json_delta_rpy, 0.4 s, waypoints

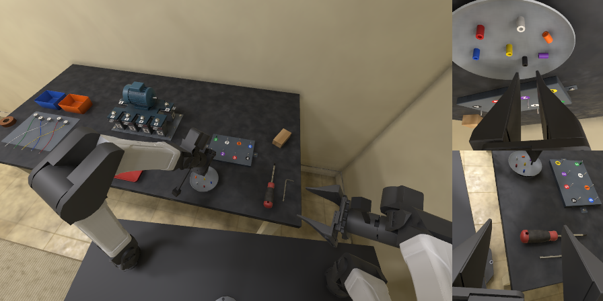R 215 -181 224, 38 75 -54, 92 -36 15, 75. L 384 133 34, 49 -23 -84, 43 90 0, 18. Camera 26 7 696, 57 6 -82, 10 -99 0

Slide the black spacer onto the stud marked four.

{"left": {"position": {"x": -2.4, "y": -1.6, "z": -14.7}, "rotation": {"roll": 0.3, "pitch": 0.1, "yaw": 0.4}}}
